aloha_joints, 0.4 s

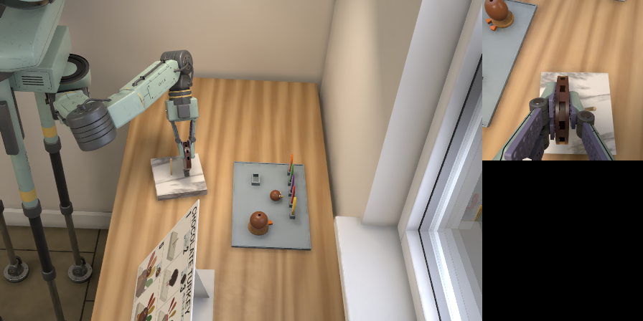R joints 72 115 -75 138 97 -108 141, 562 -112 108, 15 -54 -83, -97 -25 -1, 13. Torso joints 609. Base. Camera 669 -1458 1377, 2 72 -69, 100 1 5
[1.257, 2.010, -1.301, 2.404, 1.687, -1.890, 2.461, 0.11, 0.609, 0.000, 0.000, 0.000]

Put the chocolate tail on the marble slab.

[1.240, 1.994, -1.354, 2.428, 1.642, -1.871, 2.498, 0.06, 0.609, 0.000, 0.000, 0.000]
